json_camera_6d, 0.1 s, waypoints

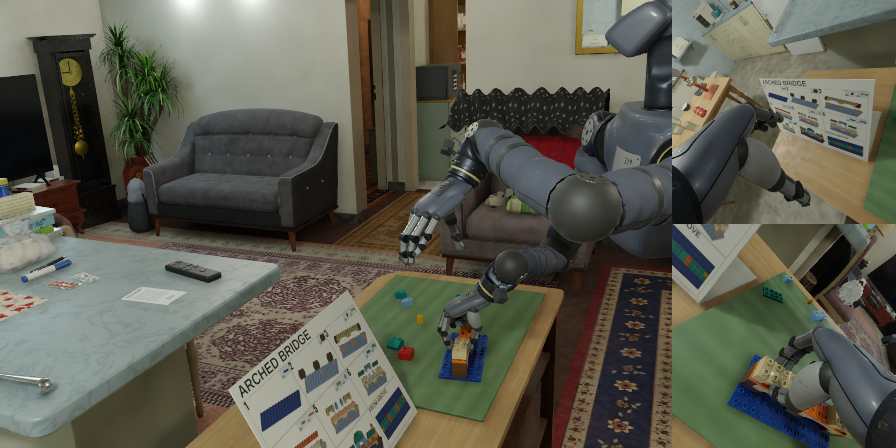R 286 276 1479, 3 95 32, -96 -6 26, 26, tips 15 25 124, 24 65 125, 6 65 125, -10 43 56, -22 42 51. L 178 48 1181, 6 96 29, 92 -16 34, 96, tips 15 12 123, 21 -106 124, 4 -106 125, -13 -107 122, -28 -104 102. Base. Camera 792, -6 -96 -29
{"right": {"position": [0.286, 0.276, 1.479], "rotation": [-0.269, 0.318, -0.909, -0.963, -0.058, 0.265], "gripper": 0.026, "thumb": [0.015, 0.025, 0.124], "index": [0.024, 0.065, 0.125], "middle": [0.006, 0.065, 0.125], "ring": [-0.010, 0.043, 0.056], "little": [-0.022, 0.042, 0.051]}, "left": {"position": [0.178, 0.048, 1.181], "rotation": [-0.376, -0.246, 0.893, 0.924, -0.165, 0.344], "gripper": 0.096, "thumb": [0.015, 0.012, 0.123], "index": [0.021, -0.106, 0.124], "middle": [0.004, -0.106, 0.125], "ring": [-0.013, -0.107, 0.122], "little": [-0.028, -0.104, 0.102]}, "base": [0.000, 0.000, 0.000]}

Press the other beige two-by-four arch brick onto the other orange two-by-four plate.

{"right": {"position": [0.287, 0.283, 1.480], "rotation": [-0.269, 0.319, -0.909, -0.963, -0.056, 0.265], "gripper": 0.011, "thumb": [0.018, 0.057, 0.113], "index": [0.022, 0.052, 0.121], "middle": [0.005, 0.048, 0.118], "ring": [-0.011, 0.043, 0.056], "little": [-0.021, 0.041, 0.051]}, "left": {"position": [0.178, 0.049, 1.181], "rotation": [-0.377, -0.252, 0.891, 0.924, -0.164, 0.344], "gripper": 0.096, "thumb": [0.015, 0.012, 0.123], "index": [0.021, -0.106, 0.124], "middle": [0.004, -0.106, 0.125], "ring": [-0.013, -0.107, 0.122], "little": [-0.028, -0.104, 0.102]}, "base": [0.000, 0.000, 0.001]}
